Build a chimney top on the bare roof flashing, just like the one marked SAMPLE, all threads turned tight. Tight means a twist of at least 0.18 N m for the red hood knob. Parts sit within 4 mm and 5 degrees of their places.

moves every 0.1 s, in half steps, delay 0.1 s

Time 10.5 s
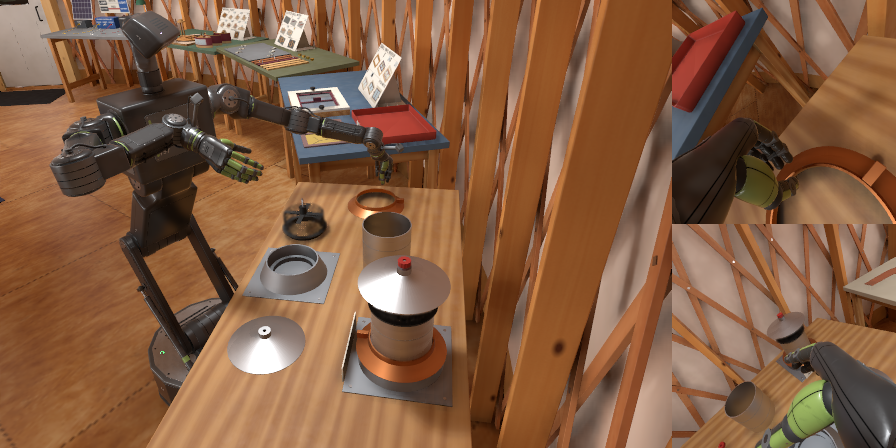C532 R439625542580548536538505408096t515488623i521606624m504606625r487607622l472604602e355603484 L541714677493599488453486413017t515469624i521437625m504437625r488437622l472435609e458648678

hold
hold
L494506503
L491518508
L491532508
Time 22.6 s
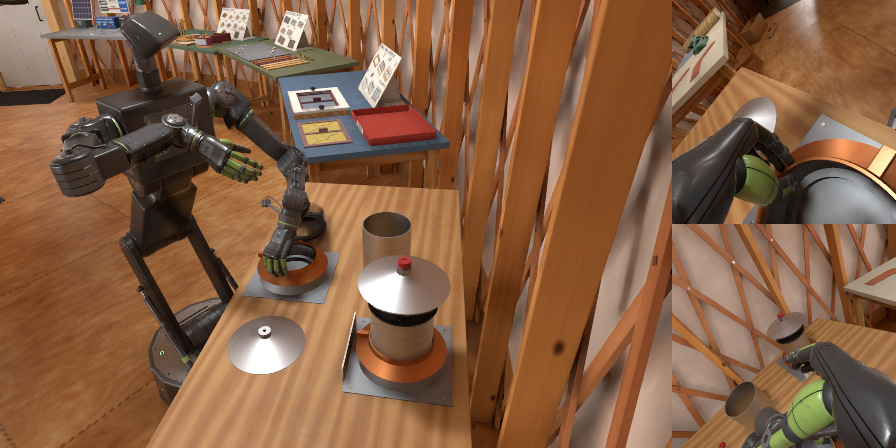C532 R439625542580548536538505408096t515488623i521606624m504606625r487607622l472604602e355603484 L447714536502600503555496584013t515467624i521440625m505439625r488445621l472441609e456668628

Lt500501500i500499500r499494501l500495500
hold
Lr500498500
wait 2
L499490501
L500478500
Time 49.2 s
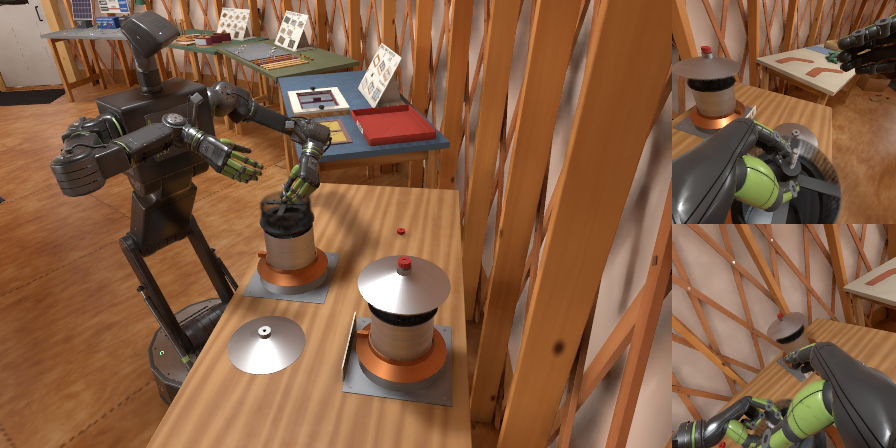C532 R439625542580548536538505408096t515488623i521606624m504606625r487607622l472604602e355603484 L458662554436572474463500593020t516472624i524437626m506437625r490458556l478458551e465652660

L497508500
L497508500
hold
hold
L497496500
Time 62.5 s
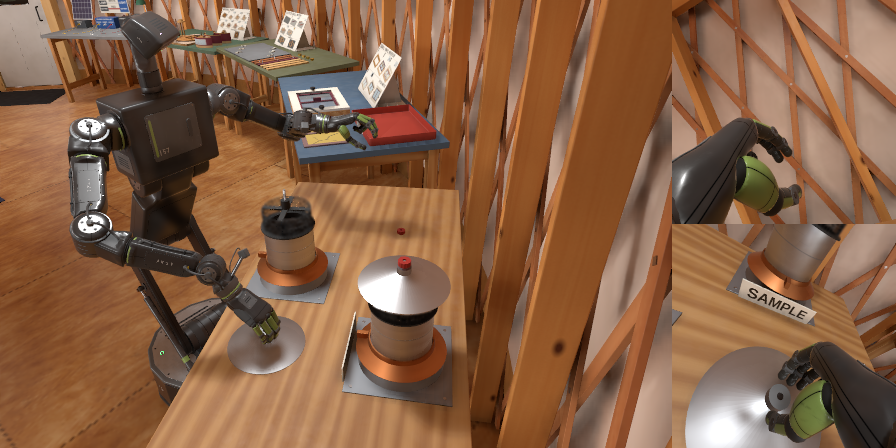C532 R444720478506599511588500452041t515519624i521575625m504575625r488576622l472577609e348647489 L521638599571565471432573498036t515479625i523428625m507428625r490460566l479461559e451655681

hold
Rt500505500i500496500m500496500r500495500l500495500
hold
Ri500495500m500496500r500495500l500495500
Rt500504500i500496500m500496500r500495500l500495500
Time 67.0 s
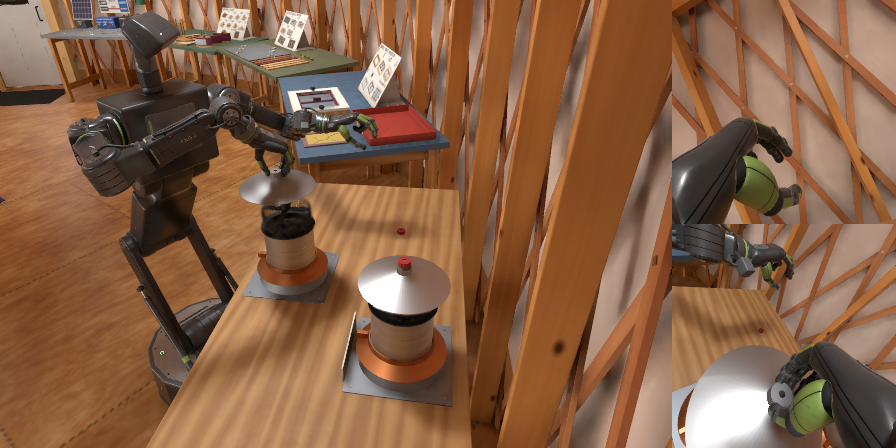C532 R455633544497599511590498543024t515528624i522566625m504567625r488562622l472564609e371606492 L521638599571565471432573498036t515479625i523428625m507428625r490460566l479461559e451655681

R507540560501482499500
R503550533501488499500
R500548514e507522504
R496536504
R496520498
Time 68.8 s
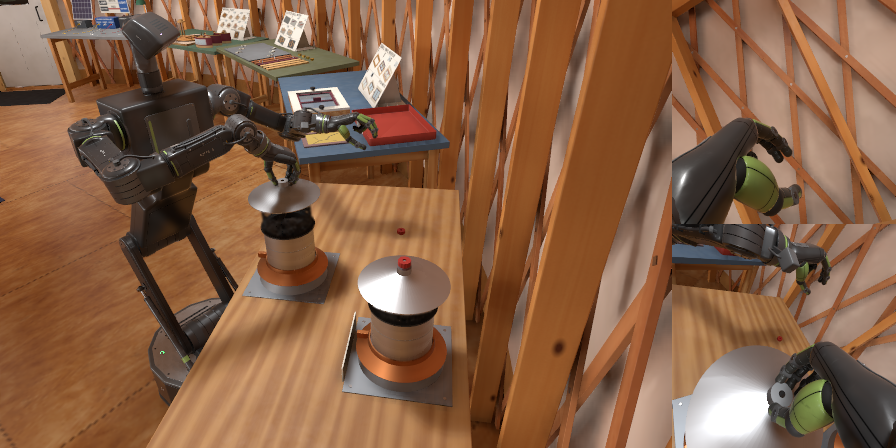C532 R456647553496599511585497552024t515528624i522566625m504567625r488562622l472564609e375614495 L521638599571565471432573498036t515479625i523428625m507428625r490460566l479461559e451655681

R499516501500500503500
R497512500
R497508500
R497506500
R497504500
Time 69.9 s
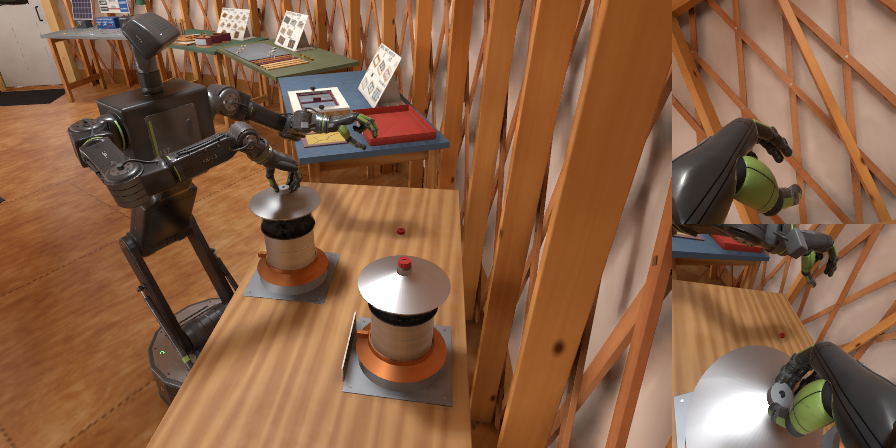C532 R456654553495599511585498552024t515528624i522566625m504567625r488562622l472564609e375618495 L521638599571565471432573498036t515479625i523428625m507428625r490460566l479461559e451655681

R497522500
R497516500
R497510500t501515496i500490497m500494498
Rt500505499i500497499m500498499
Rt500499500i500501500m500501500r500501500l500501500
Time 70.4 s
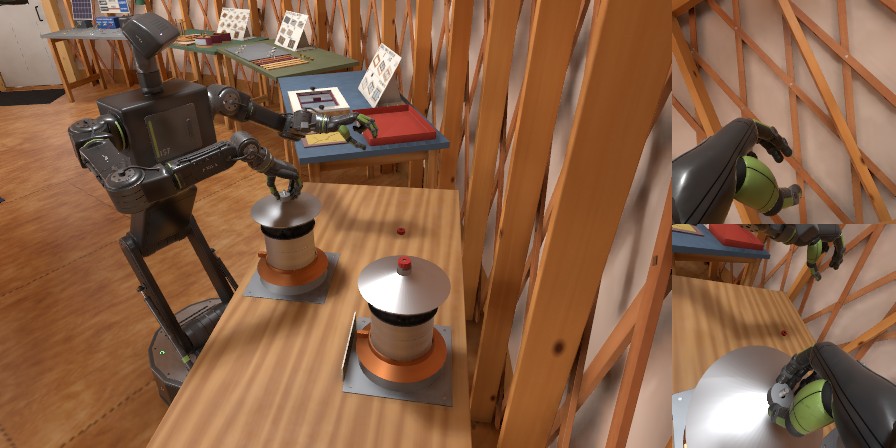C532 R457658553496599511585498552024t515528624i521566625m504567625r488562622l472564609e375620495 L521638599571565471432573498036t515479625i523428625m507428625r490460566l479461559e451655681

Rt500497500i500503500m500503500r500504500l500504500
Rt500495500i500505500m500505500r500506500l500506500
R497500500t500491500i500508500m500509500r500511500l500512500
Rt500494500i500506500m500505500r500510500
Ri500503500
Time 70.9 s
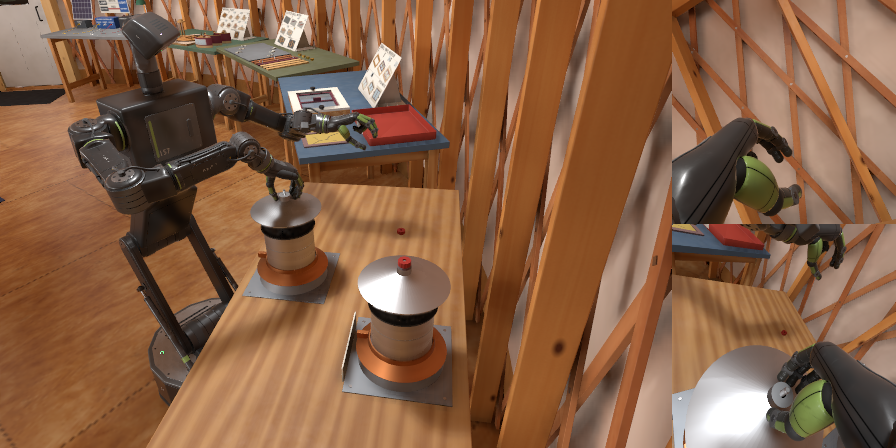C532 R456659553496599511585498552039t515520624i521574625m504575625r488571622l472574609e375621495 L521638599571565471432573498036t515479625i523428625m507428625r490460566l479461559e451655681

hold
hold
hold
R497490500 L504510502503498503500t500501500i500499500m500499500
R496480498 L514528503503494506500
R495462491501502499500 L527552505503490514500
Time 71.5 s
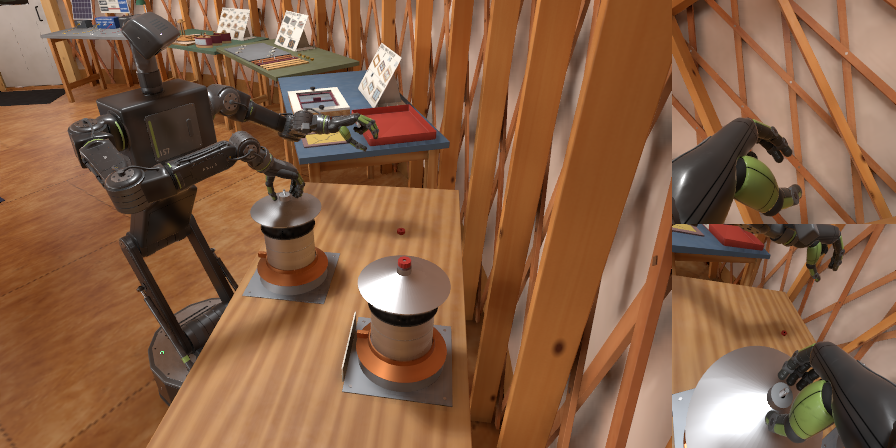C532 R456658553496599511585498552042t515518624i521575625m504575625r488575622l472577609e375620495 L522640599570566472431572498037t515479625i523428625m507428625r490460566l479461559e451655681

R492448480501506499500 L535570508504488521500e502510482
R484448460503514497500 L538584508505486526500e503510477
R477458441506520494500 L537590506505486528500e506516469
R472474427507528490500 L537594506506484530500e509520463
R469486419507532487500 L538594508508484531500
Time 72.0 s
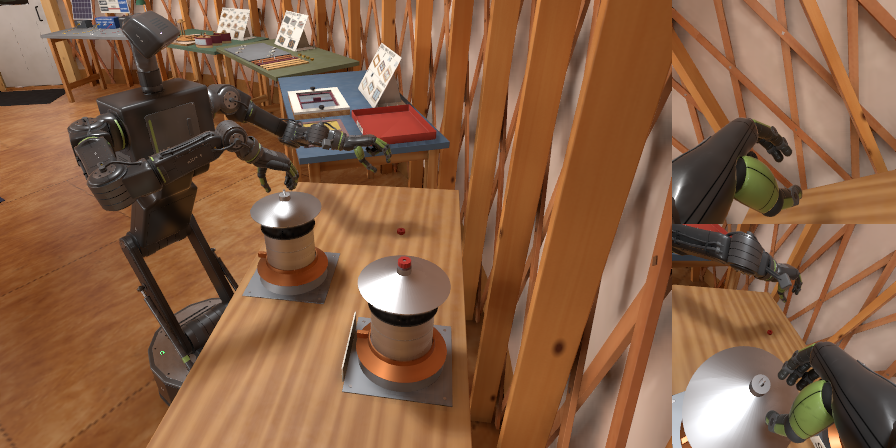C532 R453646541503599515592492538042t515518624i521575625m504575625r488575622l472577609e364616488 L533666602554583485416553490038t515480625i523427625m507427625r490460566l479461559e452660673

R468496420507534487500 L538592508508486531500
R466500421506536489500e421504470 L538594508506486530500
R465502423506536489500 L537594509505486528500
R462502423505534487500 L537596509505486531500
R459504426503534486500 L535596508505488531500
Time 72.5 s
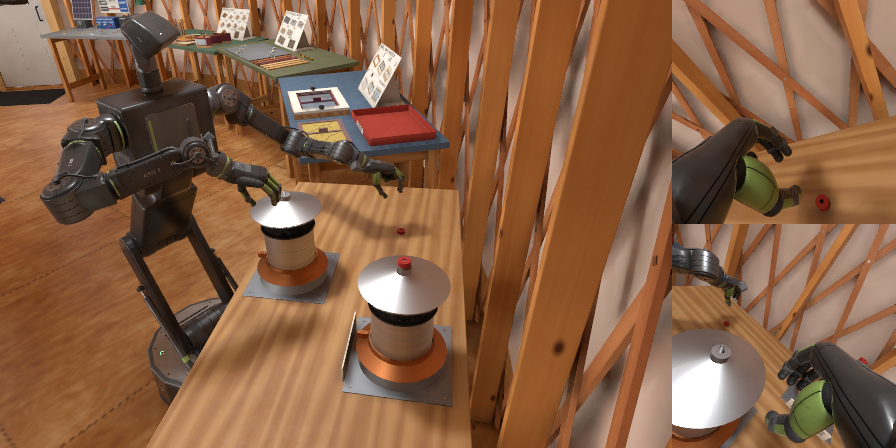C532 R445646519520596517598479505042t515518624i521575625m504575625r488575622l472577609e342618480 L543693604528596496406527480038t515480625i523427625m507427625r490460566l479461559e456664660

R458506424502534487500 L537594506504488530500
R456508425502534487500 L534592506504490530500
R456508428502534487500 L531584506504492527500
R452508430500536486500 L522564506502492520500
R451508431497536486500 L513538505503494511500
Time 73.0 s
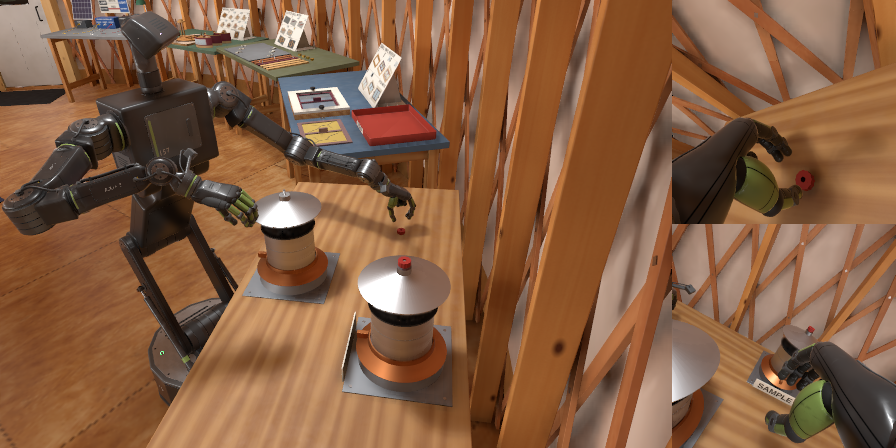C532 R435648501535593511592468477042t515518624i521575625m504575625r488575622l472577609e325622478 L550716606504600500404503473038t515480625i523427625m507427625r490460566l479461559e461663645

R446508432497534486500 L504516504501498504500
R446508435496534487500e437508513
R445510436496536487500e439504514
R445510436496536487500
R442512439495534489500
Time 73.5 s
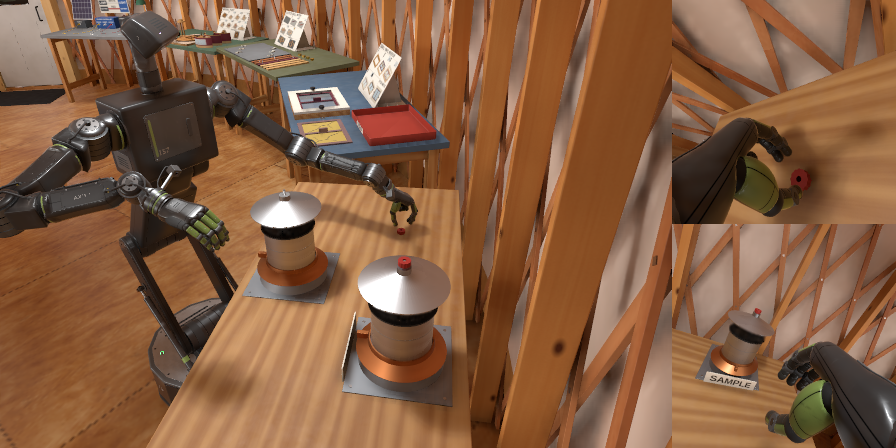C532 R420651480549587492572455447042t515518624i521575625m504575625r488575622l472577609e303625482 L551720606500600501404500471038t515480625i523427625m507427625r490460566l479461559e462662640

R441512441492534488500
R438510443492534488500
R436510445492536488500
R436512448490536490500
R436512448488536490500
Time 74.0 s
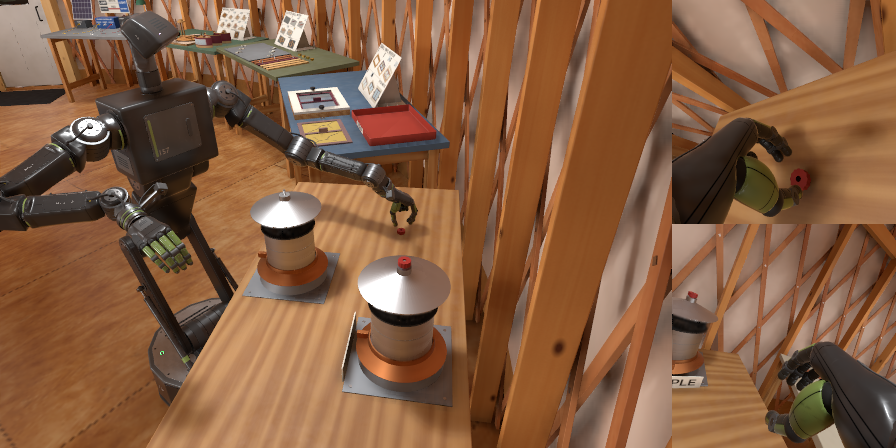C532 R405653465552580471549444433042t515518624i521575625m504575625r488575622l472577609e292626487 L551720606500600501404500471038t515480625i523427625m507427625r490460566l479461559e462662640

R435512449489534491500
R432512452489534491500
R429512452487536493500
R432512455486534494500
R434512457487534495500e494496503
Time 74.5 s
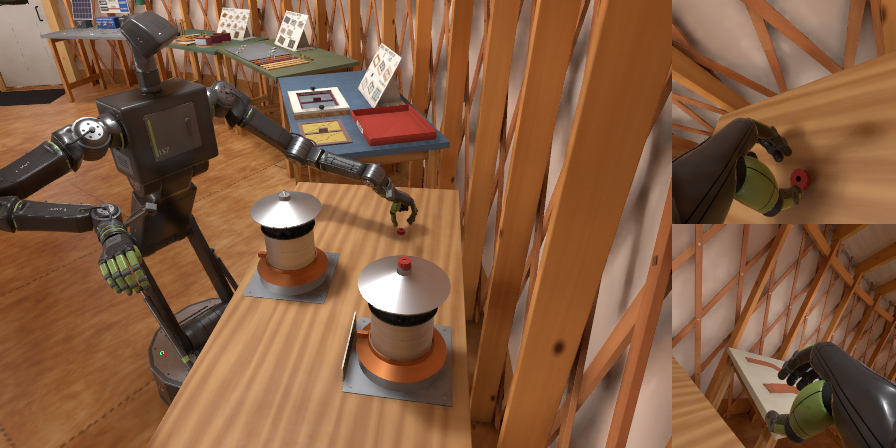C532 R385657449544571444518432429042t515518624i521575625m504575625r488575622l472577609e284624491 L551720606500600501404500471038t515480625i523427625m507427625r490460566l479461559e462662640

R439512462489532497500
R453508471490524498500
R469506482493516498500
R485502493
R494500500
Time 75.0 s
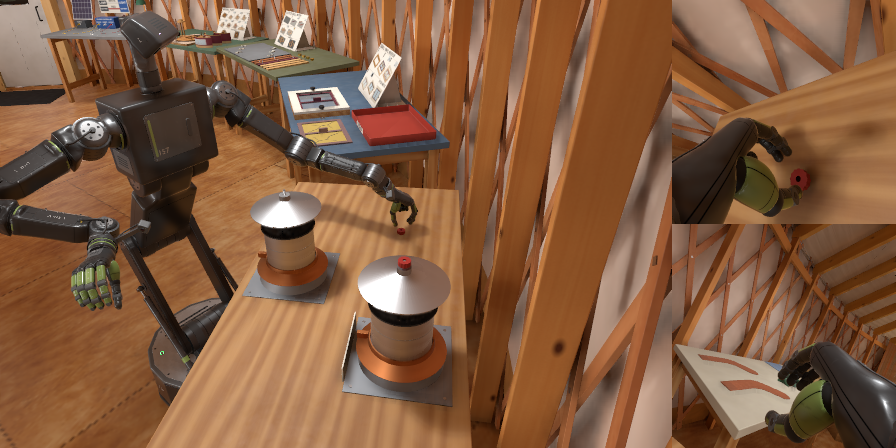C532 R374659441534565432503427432042t515518624i521575625m504575625r488575622l472577609e284624491 L551720606500600501404500471038t515480625i523427625m507427625r490460566l479461559e462662640

hold
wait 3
R500498503
R501498504 L501498501
hold
hold
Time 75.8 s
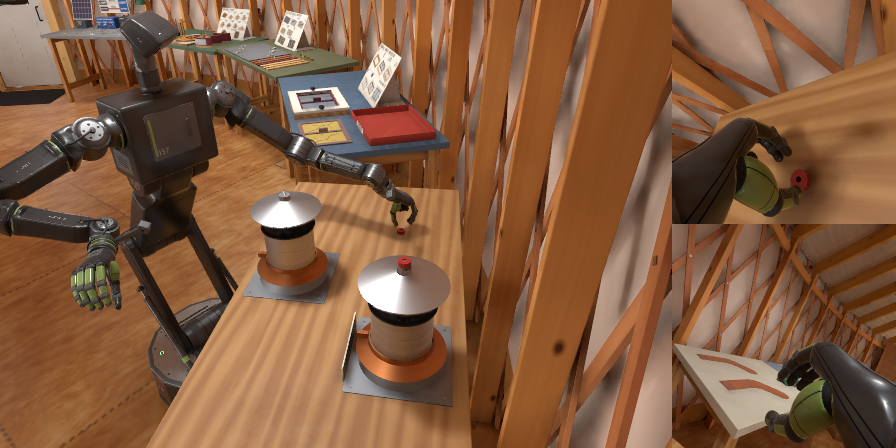C532 R374659441534565432503427432042t515518624i521575625m504575625r488575622l472577609e284625491 L552720606500600501404500471038t515480625i523427625m507427625r490460566l479461559e463661639

L499498501
hold
L496504504
L491512508
L490524510
L494534506
L496534501
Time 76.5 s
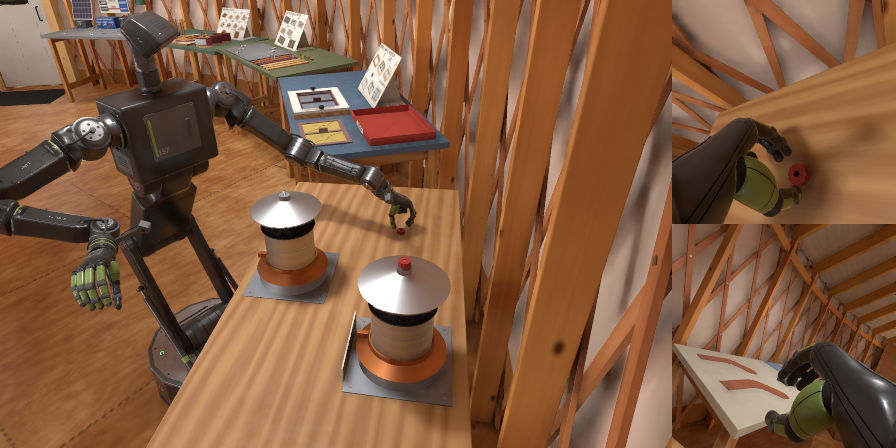C532 R374659441534565432503427432042t515518624i521575625m504575625r488575622l472577609e284625491 L550724608500600501404500471038t515480625i523427625m507427625r490460566l479461559e461663640

L499522501
L499512501
R499498501
hold
Lt500494500i500505500m500505500
hold
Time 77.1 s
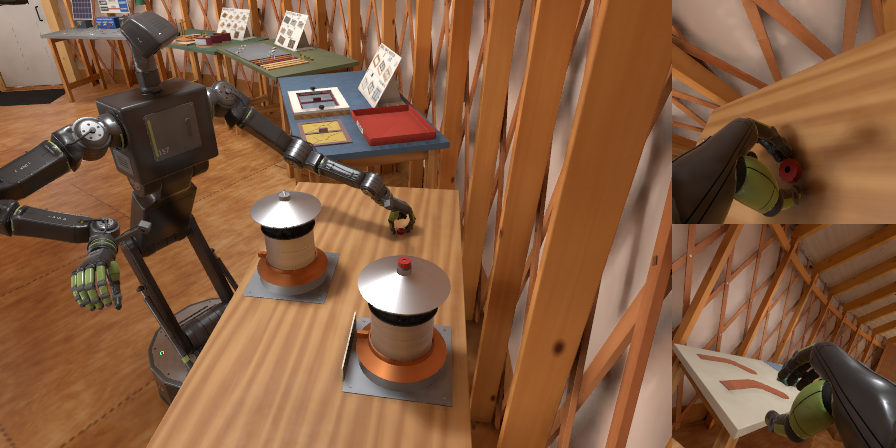C532 R374659441534565432503427432042t515518624i521575625m504575625r488575622l472577609e284625491 L550729608500600501404500471038t515480625i523427625m507427625r490460566l479461559e461663638

Lt500494500i500505500m500505500
Lt500495500i500505500m500505500
Lt500495500i500505500m500505500
Lt500500499i500501500m500505500
Lt500493498i500503499m500503499
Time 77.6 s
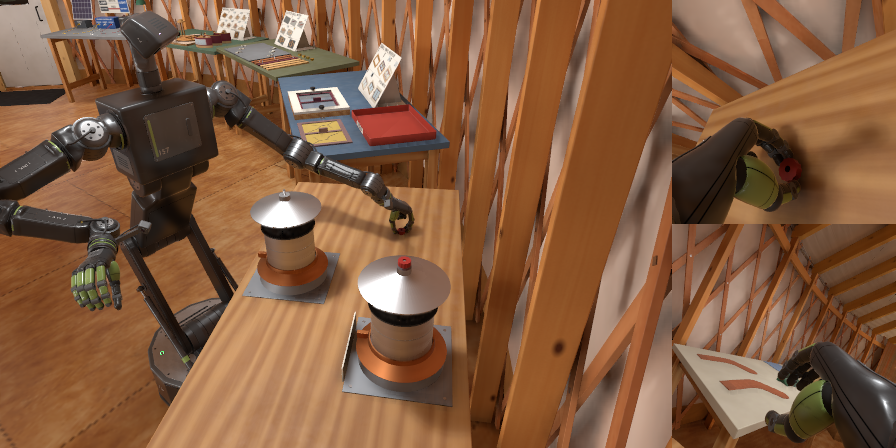C532 R374659441534565432503427432042t515518624i521575625m504575625r488575622l472577609e284625491 L550729608500600501404501471025t515474625i524434626m507435626r490460566l479461559e461663638

Lt502480494i499509497m499507496r500500498l500500498
Lt503469489i498514495m499512494r500500497
Lt504468488i498516495m499514494l501500497
Lr500500497
L499494501i497517495r500500497l501499498
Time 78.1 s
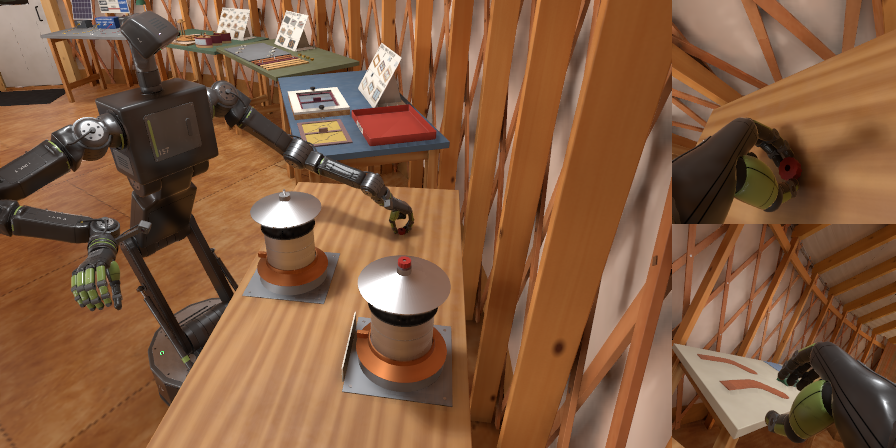C532 R374659441534565432503427432042t515518624i521575625m504575625r488575622l472577609e284625491 L550729608500600501404500471020t515470624i524434625m506437625r490460563l479461557e461663638

L500488500t504471488i497517494l500500498
L499476501r500500497l500500498
L499466501t503478493i498514496m500509497l500500498
L500466503t503480493i497513496m500508497r500499497l500499498
L500470503l500499498e507492513
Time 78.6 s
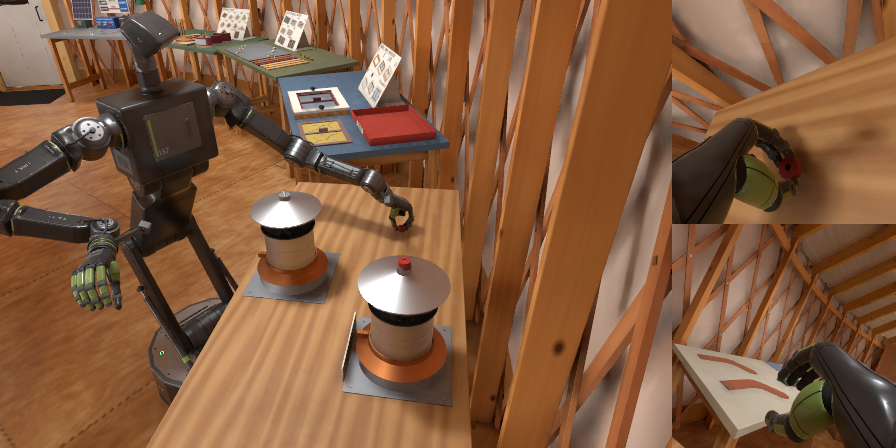C532 R374659441534565432503427432042t515518624i521575625m504575625r488575622l472577609e284625491 L550725607500600501404501471020t515470624i525434625m506437625r490460559l479460554e461663640

L499482501r500499498l500499498
hold
hold
Lr499499499l500499499
L499496501 B499500500
B492496498
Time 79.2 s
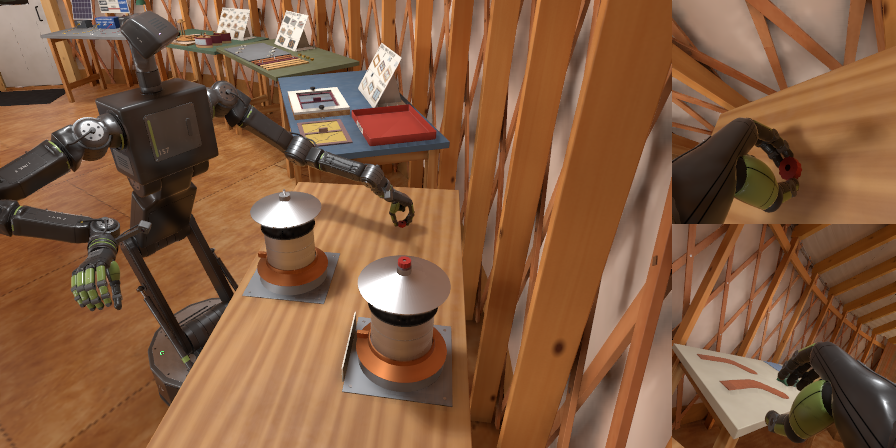C532 R374659441534565432503427432042t515518624i521575625m504575625r488575622l472577609e284625491 L550721608500600501404500471021t515471624i524433626m506436625r490459557l478459551e462662642

Lt502479493r500498499 B481490496
B475487494
B479489495
hold
hold
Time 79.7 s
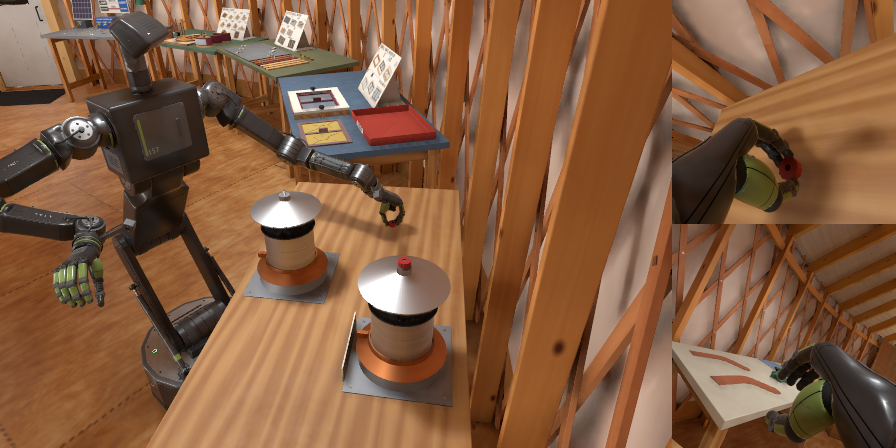C532 R359659445533565431501427432042t515518624i521575625m504575625r488575622l472577609e272624496 L539719608501600500404501473021t515471624i524433626m506436625r490457555l478458550e452662643

hold
hold
hold
R489496505
hold
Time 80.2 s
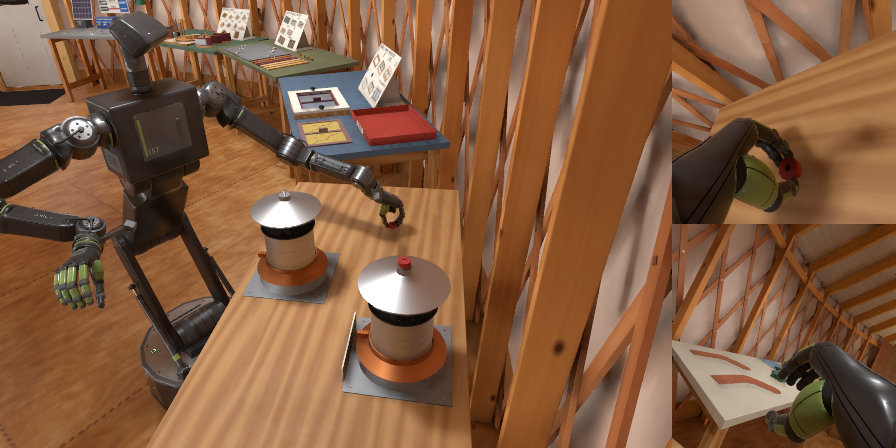C532 R363659443532565431502427432042t515518624i521575625m504575625r488575622l472577609e273625495 L541722607500600501404500473021t515471624i524433626m506436625r490457555l478458550e453662643

hold
hold
hold
L492484497
L480466491500502500500
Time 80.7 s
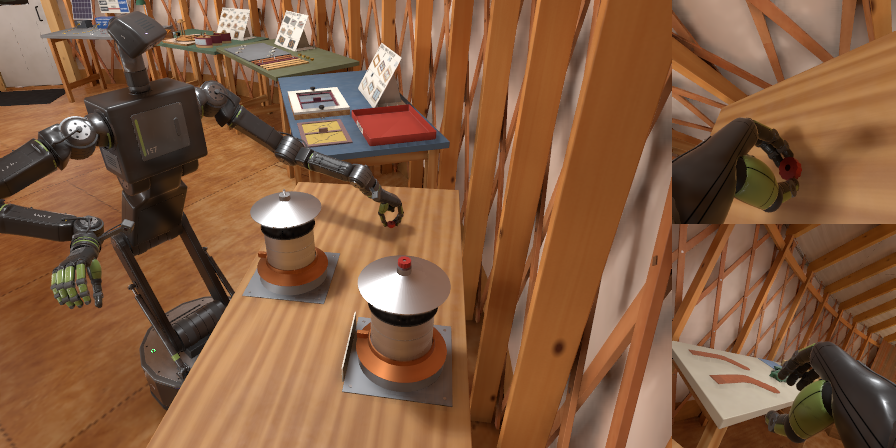C532 R362659444532565431502427432042t515518624i521575625m504575625r488575622l472577609e273625495 L541721607500600501404500473021t515471624i524433626m506436625r490457555l478458550e453662643

L465446484500506500500
L453432473499510499500
L444424468499510499500t502478493i498515495m500509496
L439422465499510501500t502475492i498516495m500510496
L436422462499512501500t503472490i498517495m500512495
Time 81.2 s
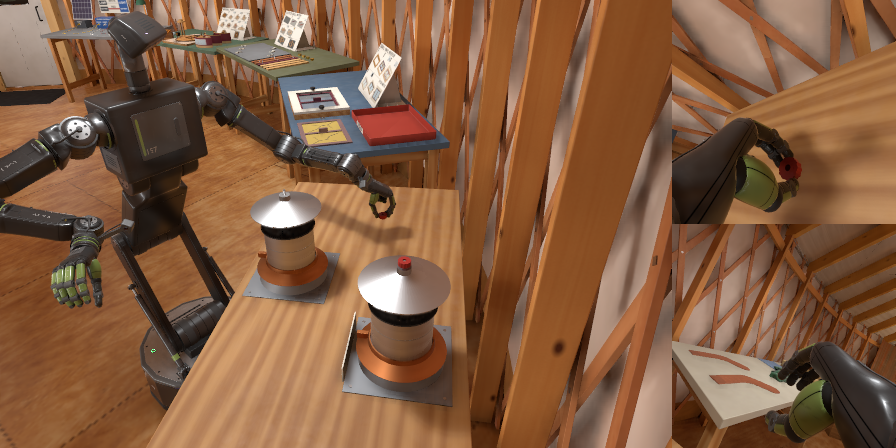C532 R362659444533565431502427432042t515518624i521575625m504575625r488575622l472577609e272625495 L531707602502600500402502478021t515471624i524433625m506436625r490457555l478458550e450664650

R499498501 L434422460500514500500t503470488i497518494
L434422460500512500500
L432424460499512501500e510492493
L430426459499512501500e512490486
L430426459499512501500
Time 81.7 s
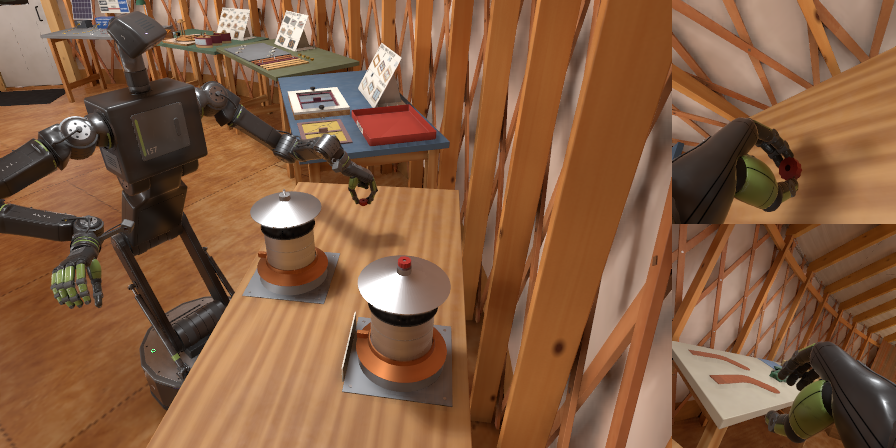C532 R362659444533565431502427432042t515518624i521575625m504575625r488575622l472577609e272625495 L513686591502600499401502490020t514470624i523434625m507436625r490457555l478458550e451663651

L432426457499512501500
L432428457500512500500
L434434460500512500500
L439438462497512500500e532458478
L437436458497512500500t505471489e565402510
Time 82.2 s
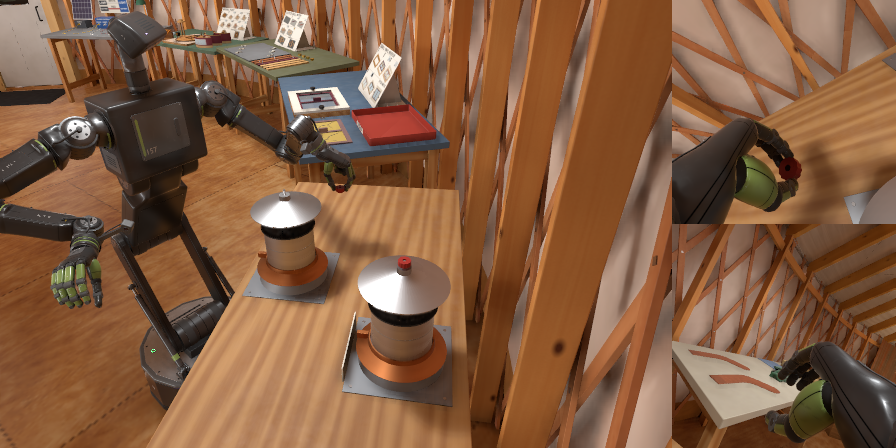C532 R362659444533565431502427432042t515518624i521575625m504575625r488575622l472577609e272625495 L495667579502600498400502500020t514470624i523434625m507436625r490457555l478458550e454661643

L432436460499512501500e575366512
L427438462500510503500e561366497
L426440460497510503500e540380475
L423444454497512503500e526396461
L420452454499512501500e515408449
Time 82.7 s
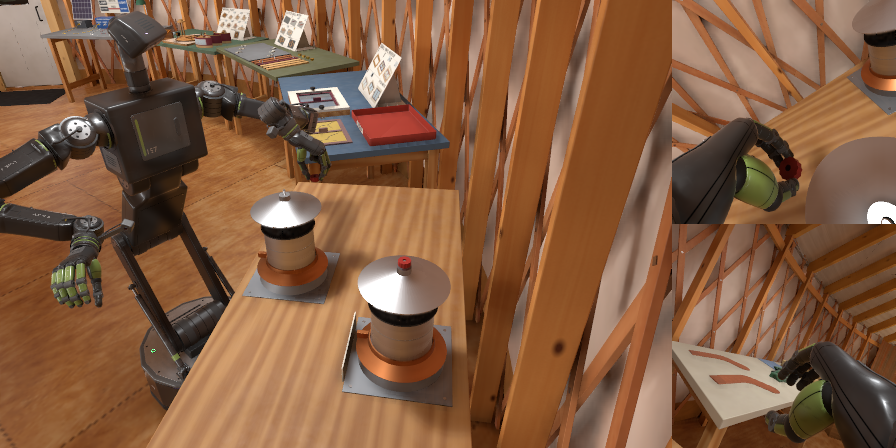C532 R362659444533565431502427432042t515518624i521575625m504575625r488575622l472577609e272625495 L476651568503600497401503511020t515470624i523434626m507437625r490457555l478458550e469631641

L423470454499512501500e506432445
L430494459499512501500e498450449
L447514470499510501500t503475491i498516495m499510496e498470466
L466520482499506501500t503478492i498515495m499509496e499478482
L485518493t502480493i498514496m500508497e499488490
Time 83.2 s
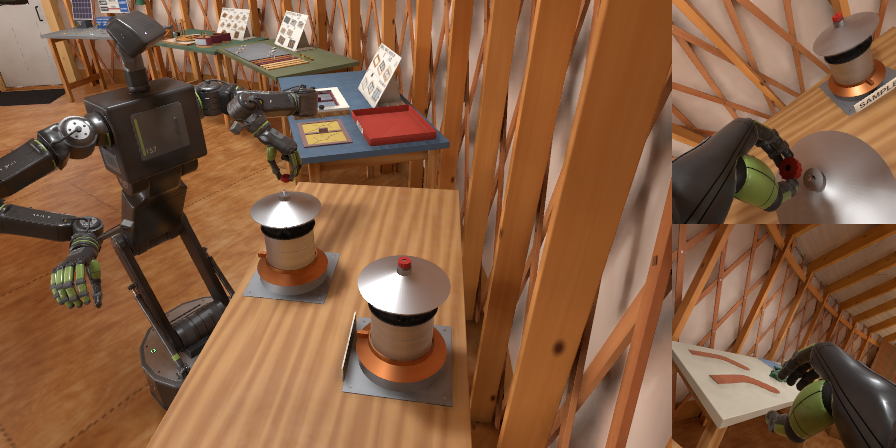C532 R362660443533565431502427432042t515518624i521575625m504575625r488575622l472577609e273625495 L456647555502600496403503523020t515471624i524434626m506437625r490457555l478458550e470613627

hold
Lm500507497
hold
hold
L501502504
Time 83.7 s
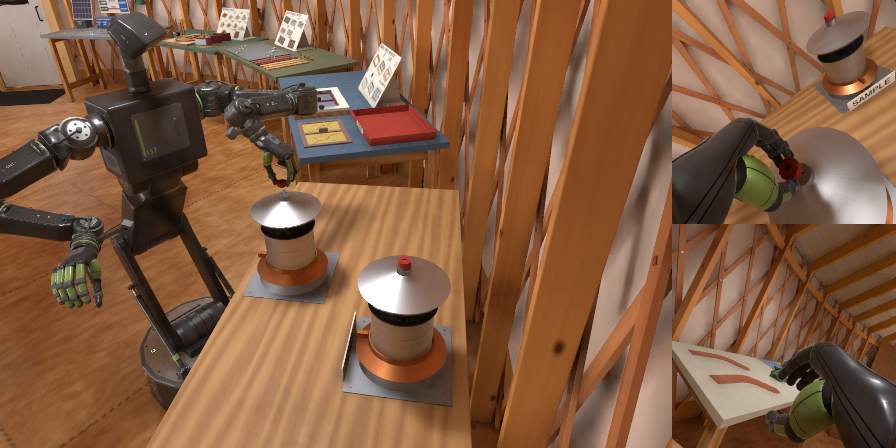C532 R362659444533565431502427432042t515518624i521575625m504575625r488575622l472577609e272625495 L455648554502600496403503523021t515471624i524434626m506437625r490457555l478458550e470612627

L504506507e501494507
L506510506e503490511
L504512504e503488511
L503512506e501492507
L501508504e500492503
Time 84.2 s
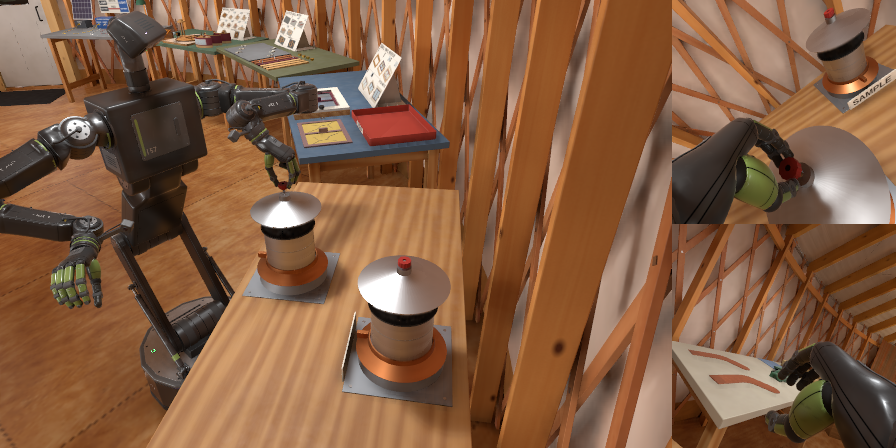C532 R362659444533565431502427432042t515518624i521575625m504575625r488575622l472577609e272625495 L456651555502600496403502523021t515471624i524434626m506436625r490457555l478458550e470611629

L500506503e501492504
Le500496500
hold
hold
hold
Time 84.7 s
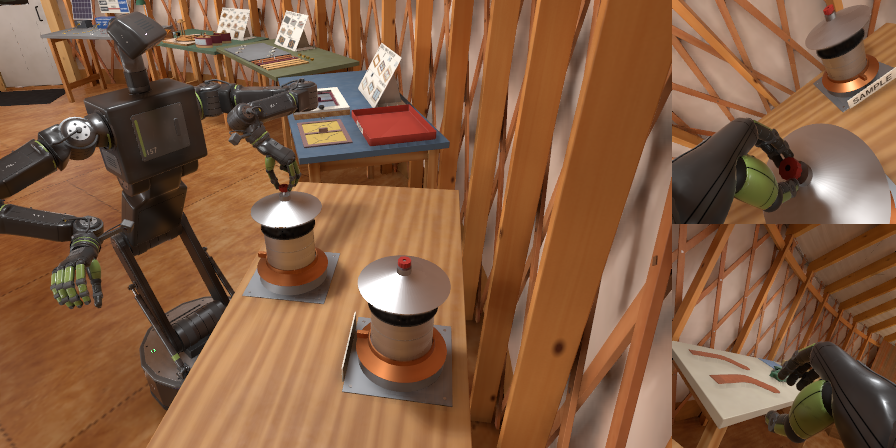C532 R362659444533565431502427432042t515518624i521575625m504575625r488575622l472577609e272625495 L456652555502600496403502523021t515471624i524434626m506436625r490457555l478458550e470609629

L500502503
L500506503
L500506503
L500504503500508500500
L501504501504542502500
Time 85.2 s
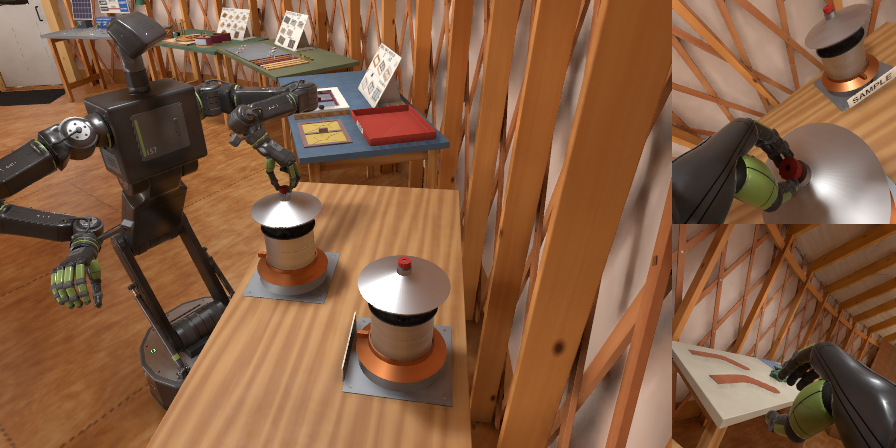C532 R362659444533565431502427432042t515518624i521575625m504575625r488575622l472577609e272625495 L456654555502600496403502523021t515471624i524434626m506437625r490457555l478458550e470610629

L501504501510578502500
L501504501507596499500t503477492i498516494m500508497
Re500500500 L501504501503602500500t503474491i498518494m500510497e498504588
L500502503500598500500t503471489i498519493m500511496
L500502503500594500500
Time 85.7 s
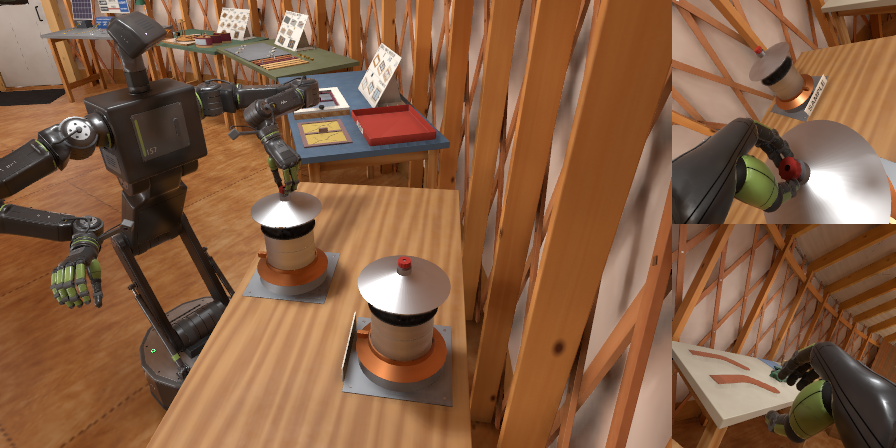C532 R362659444533565431502427432042t515518624i521575625m504575625r488575622l472577609e272625495 L457654555500600501445499584020t515471624i524434625m506437625r490457555l478458550e471611649

L497504503500592500500
L497502503500588500500t504471489
L500502503499588501500
L500504503500588500500
L498504504500590500500
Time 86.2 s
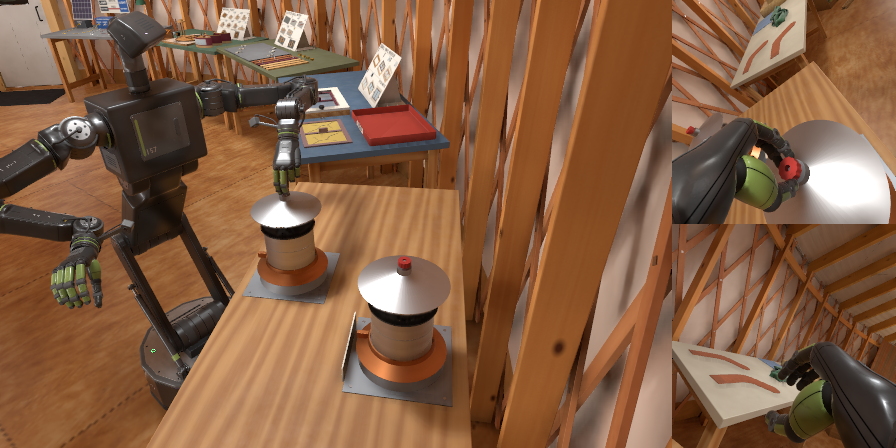C532 R362659444533565431502427432042t515518624i521575625m504575625r488575622l472577609e272625495 L457654554500600500518500598020t514471624i525434625m506437625r490457555l478458550e470613653

L497504503501594501500e506510442
L497504503501598501500
L497504506501602499500
L497504506501602499500
L497504506501602499500t506471488i496519493e488500404
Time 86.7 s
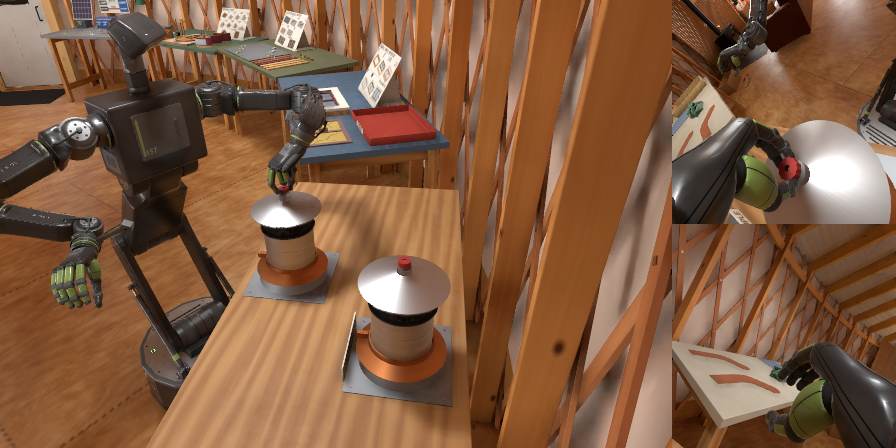C532 R362659444533565431502427432042t515518624i521575625m504575625r488575622l472577609e272625495 L457654554500600500587500549020t514471624i525435625m506437625r490457555l478458550e471616636

L497504506501602499500
L496504507503602500500e479472415
Re500506500 L496504507503602500500t504480494i498512496m500507497e476446420
L498504507501600499500t501495499i500503500m500501500e472430430
L498504507501588499500t499501500i501498500m500498500e472436444
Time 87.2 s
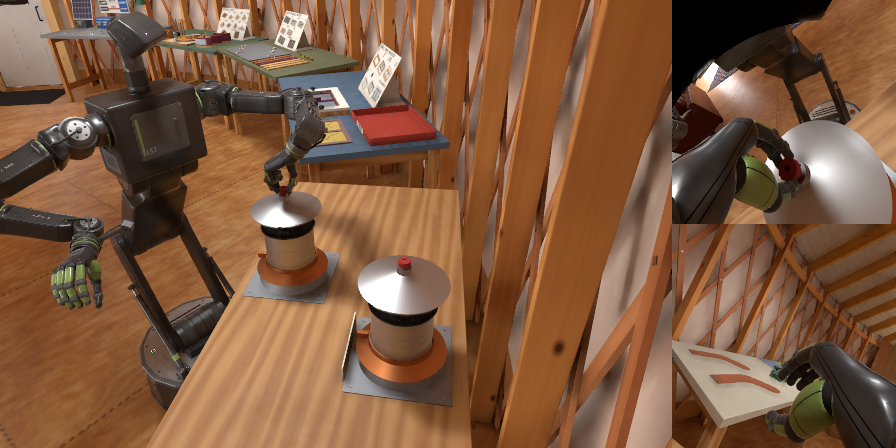C532 R362660443533565431502427432042t515518624i521575625m504575625r488575622l472577609e272625495 L456654554500600499591500458020t514472624i524435625m506438624r490457555l478458550e467610613

L500502508501552499500t499502499i501496500m500495500
Lt500505500i500493500m500492501r500501501l500500501
Lt500506500i500492501m500490501r500502504l500502504
Lt501506500i499496500m500493500r500503505l501503504
L499498501t501503500m500497500r500502506l501501503
